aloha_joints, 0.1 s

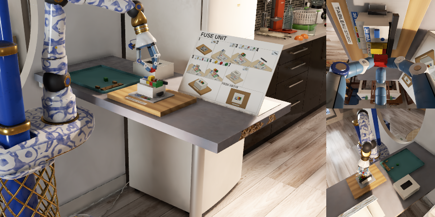R joints -23 -3 -47 110 -26 63 14, 375 -248 150, 1 -40 -92, 88 -42 20, 14, tips 0 -20 146, 16 10 146, -5 3 141. Torso joints 529. Base. Camera -803 -1394 614, 68 63 -37, 68 -73 1
[-0.402, -0.044, -0.817, 1.920, -0.455, 1.106, 0.243, 0.10, 0.000, -0.020, 0.146, 0.016, 0.010, 0.146, -0.005, 0.003, 0.141, 0.529, 0.000, 0.000, 0.000]

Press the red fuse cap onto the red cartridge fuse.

[-0.366, -0.014, -0.849, 1.925, -0.446, 1.063, 0.218, 0.00, 0.000, -0.011, 0.142, 0.008, -0.003, 0.140, -0.005, 0.003, 0.141, 0.529, 0.000, 0.000, 0.000]
